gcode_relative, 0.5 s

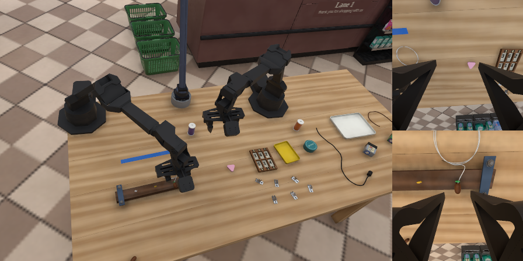R 480 -109 74, 2 1 -100, -15 99 1, 40. L 348 79 182, -1 3 -100, 1 100 3, 66. Camera 950 -243 973, -60 22 -77, 21 97 12

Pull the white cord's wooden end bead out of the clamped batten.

T1 G91 G1 X1.1 Y0.9 Z-6.3 A0.1 B-0.1 C-0.4 S31.5
